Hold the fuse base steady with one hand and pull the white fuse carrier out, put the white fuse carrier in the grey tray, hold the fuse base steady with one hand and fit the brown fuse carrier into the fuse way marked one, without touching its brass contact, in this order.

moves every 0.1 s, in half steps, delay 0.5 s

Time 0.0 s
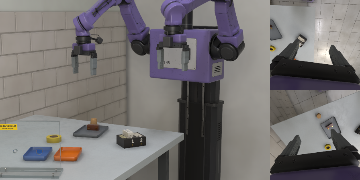C510 R444565738500600500581500441094e484478805 L534552671500600500581500441094e589476731

hold
R506504495499504497500 L491510499499504502500
R516510487500510493500 L479528495497508505492
R532520474497520486500 L458554491494516513500
R548530462497530479500 L437582486490524518500
R560538451498538474500 L421602480487530523500
R566542446499542470500 L413614479483534525500
R570544444501544467500 L410616480482534526500
R570542444503544468500 L409618481480536525500
R572542445504544466500 L409616481479536524500
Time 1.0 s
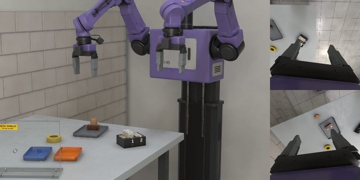C510 R447567736504600499577497436094e483479803 L531556670497600498578501437086e587478729

R572542445505542467470 L409616481479534524500
R570542444508542467500 L413616482477532523500
R570542444508542467500 L420614482478528521500
R569540445511542466500 L435602485483522518500
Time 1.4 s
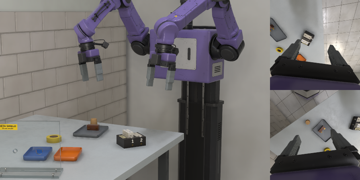C510 R457573728519598497560486421094e481484797 L518573667484598492566505425086e582485722

R569540445511540466500 L456584487488516511500
R569540445514540466500 L474558492
R569540445515538464500 L488534497495504504500
R569540445516538465500
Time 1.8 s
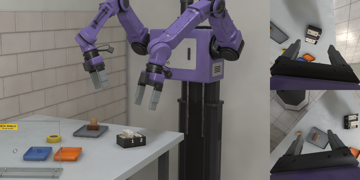C510 R467579719534594494538481410064e479491790 L504591664471595486551503414086e575496715

R569538445518536464500
R569542448519534465500
R567548451520532467500
R559552460516528472500
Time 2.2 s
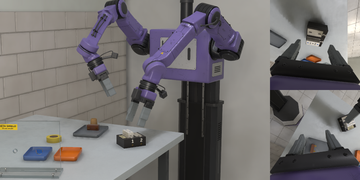C510 R478586711549587491514482403064e477499784 L497603662464592483543500410086e572504711

R547552474512520479500
R532540485507514486500
R518526495
hold
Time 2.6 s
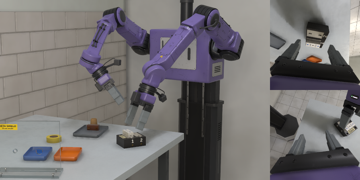C510 R488592703562578489493491401064e476510778 L497605662464591482543500410086e571504711

hold
hold
hold
R500500500 L500510500
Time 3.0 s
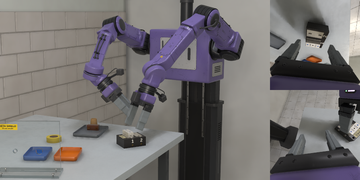C510 R495599698569571487482500402064e475517775 L497605662464591482543500410086e571504711

L500520500
L498538499500502500500
L498548499
L498552499
L497546498
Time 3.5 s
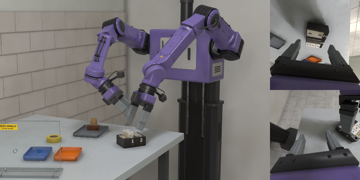C510 R496600698570570486481500402064e475517775 L497605662464591482543500410086e571504711

L498536499
L498524499
L498512499
hold
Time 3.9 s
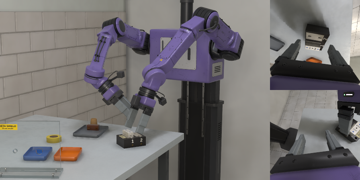C510 R496600698570570486481500402064e475517775 L497610662464592483542500409086e570508710

hold
L500500500500500500460
L500500500500500500460
L500500500500500500460
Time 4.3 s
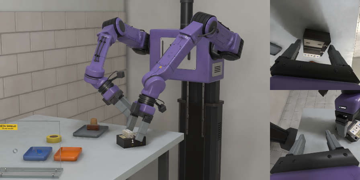C510 R496600698570570486481500402064e475517775 L496615662463591483542500409086e569512709

L500500500500500500490
L501500503500500500490
L504498512500506500490
L509496526501514498500
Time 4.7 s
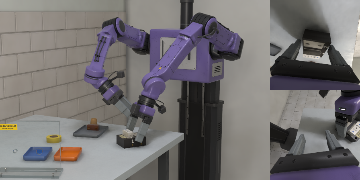C510 R496600698570570486481500402064e475517775 L496616662463591483542500409070e569512709

L517496546501526498500
L525494563502538497500
L530494576501546498500
L533496583501550498500
R507502497 L534496586500552500500
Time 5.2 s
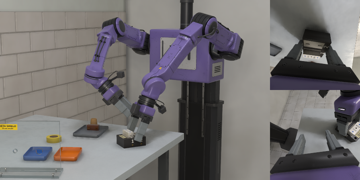C510 R496600698570570486481500402064e475517775 L497616663463591484540500408070e569511709

R513504492 L534496586502552501500
R523508484 L533498583501550503500
R530512477 L530498576501546503500
R532512478 L523500562501538503500
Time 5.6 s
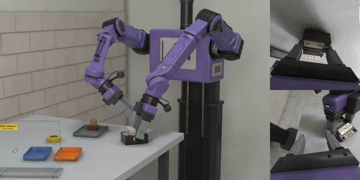C510 R496600698570570486481500402064e475517775 L501616673462592492520500402070e575507707

R527510482 L518502544501528503500
R518506488 L511500527
hold
L503500507
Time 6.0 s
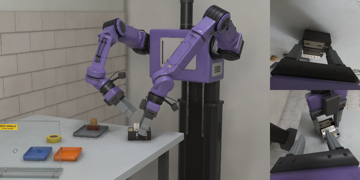C510 R498601696570570487481500402064e477519774 L506616685461592502494500400070e583505704

hold
hold
R503506499500498500500
R507514500
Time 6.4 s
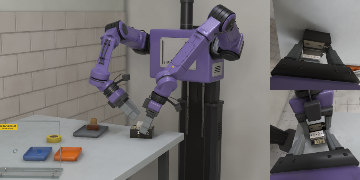C510 R502602694570570487481500402064e479521772 L508616691460591507482500402070e586505703

R510524500
R511532498
R508534498
R508532498
R504522498
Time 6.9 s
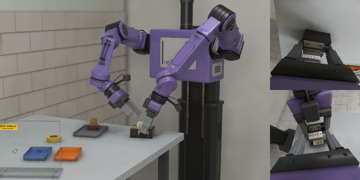C510 R502603694570570487481500402064e479522772 L508616691460591507481500402070e586505703

R503516499
hold
hold
hold
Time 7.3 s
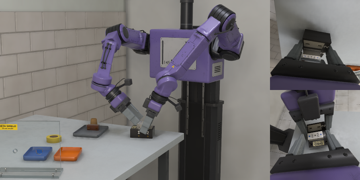C510 R504608694570570487482500402064e479525771 L508616691460591507481500402070e586505703

R500500500500500500460
R500500500500498500460
R500500500500498500460
R500500500500500500490
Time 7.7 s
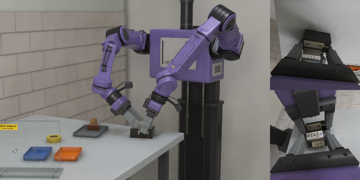C510 R504610693570570487482500402064e480527770 L508616691460591507481500402070e586505703

R500500500500500500490
R500500500500500500490
hold
hold
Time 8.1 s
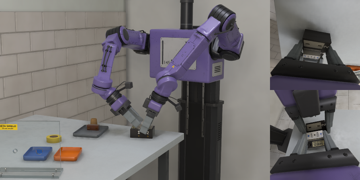C510 R504610693570570487482500402049e480527770 L508616691460591507482500402070e586505703

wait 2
R500498500 L500510500
L500520500
R500492500 L500528500
R497486501 L500536500
R497482501499500497500
R498476499
R498470499
R497466498
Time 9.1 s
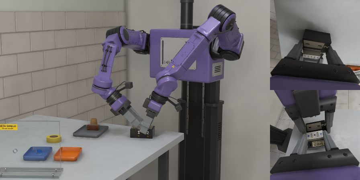C510 R504610694569571487482500402049e480527770 L508616691460591507481500402070e586505703

R497464498
R498476499
R499488494 L500530500
R499490494502498501500 L500522500
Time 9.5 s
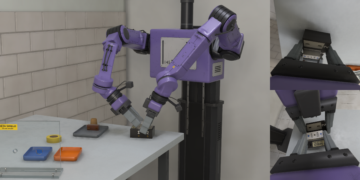C510 R504609694569571486481499402049e480525771 L508616691459591508481500402070e586506702

R496490495 L500516500
R492492497 L500510500
R492494497 L500508500
R492496497
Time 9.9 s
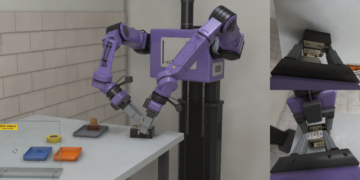C510 R504604694570570487482500402049e479523771 L508616691459591508481500402070e586506702

hold
hold
hold
hold
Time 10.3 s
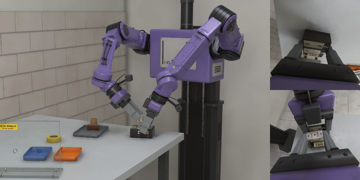C510 R504603694570571488482500402049e479522772 L508616691459591508481500402070e586506702

hold
R493502500494498505500
R484502502488496511500
R472502503479490520500e507464507
R462502503474486528500
R456502501470484533500
R450502502468482536500
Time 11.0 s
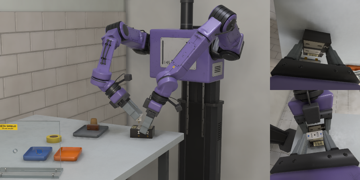C510 R503602694570571488482500402049e479521772 L508616691459591508481500402070e586505702

R450502502468480536500
R447502503469480539500
R450500502471480539500
R450500502471478539500
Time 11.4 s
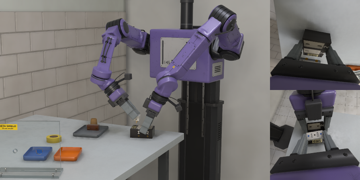C510 R499603694563576483488488401049e480516773 L508616691459591508481500402070e586505702

R450500502473478540500
R449500504475478541500
R447500503474478542500
R449500504475478544500
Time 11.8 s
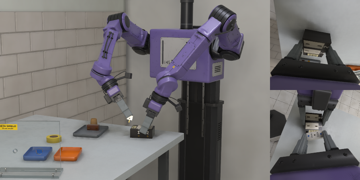C510 R492603695550583475502470405049e481509776 L508616691459591508481500402070e586505702

R449502504478478543500
R450504502478478543500
R450508502480476544500
R448512501480476544500
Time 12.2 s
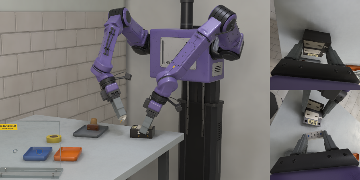C510 R484603695535588467520459411049e482503778 L508616691459591508481500402070e586505702

R449514504482478544500
R449516504484478545500
R449514504486478546500
R450514502485478548500
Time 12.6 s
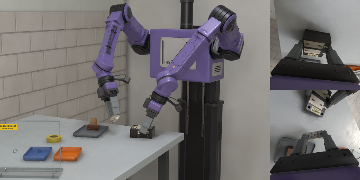C510 R477603696519589459540455420049e483500780 L508616691459591508481500402070e586505702

R450514502487480547500
R450514502487480547500
R449514504489480548500
R451514505491480549500
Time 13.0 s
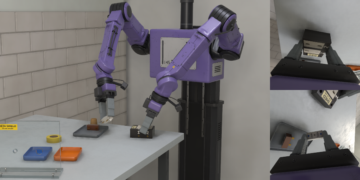C510 R469605696504588452559459430049e483499781 L508616691459591508481500402070e586505702

R451514505491480549500
R452514503492482548500
R459512503494484542500
R467508502496488534500
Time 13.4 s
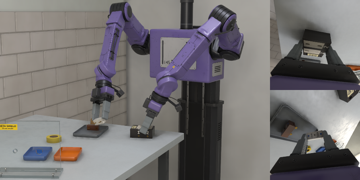C510 R461607697488583446575472440049e484499780 L508616691459591508481500402070e586505702

R478504500497492522500
hold
hold
hold
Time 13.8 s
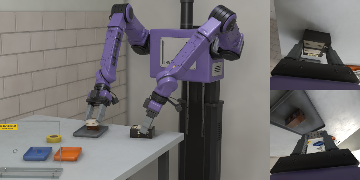C510 R454609697474576440586490450049e486501778 L508616691459591508481500402070e586505702

hold
hold
hold
R498502499
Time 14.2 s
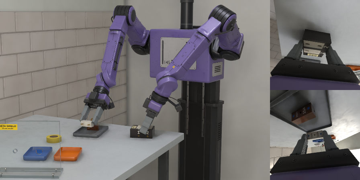C510 R451610698468571437589499454049e488502776 L508616691459591508481500402070e586505702

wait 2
R498510499
R500518500
R500530500
R500538500
R498536499
R500532500
R500520500
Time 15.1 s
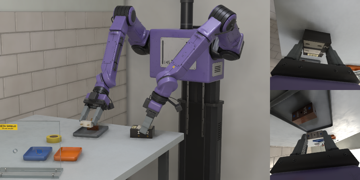C510 R450611698468571437589500454049e487503776 L508616691459591507481500402070e586505702

R501514498502500501517
hold
hold
hold
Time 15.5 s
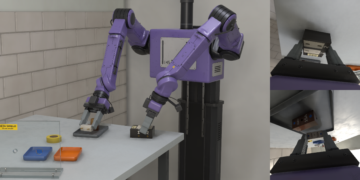C510 R450616698468571437589500454049e486507774 L508616691459591507481500402070e586505702

hold
hold
R501492503
R503480507
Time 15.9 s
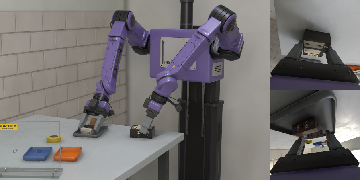C510 R450618698467571438589500454066e487508773 L508616691459591507481500402070e586505702

R506464516500498500500
R509456526500492500500
R512464542501482498500
R515478556501472498500
R518492566501464498500
R519498568498460499500
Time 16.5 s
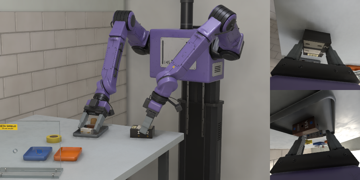C510 R451616698467571438589500454066e487506774 L508616691459591508481500402070e586505702

R518500563498464499500
R514500551498470499500
R512500532498480499500
hold
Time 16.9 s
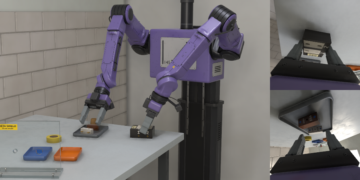C510 R452611705473571435592500462066e480499782 L508616691459591508481500402070e586505702

hold
R502502501500498500500
hold
hold
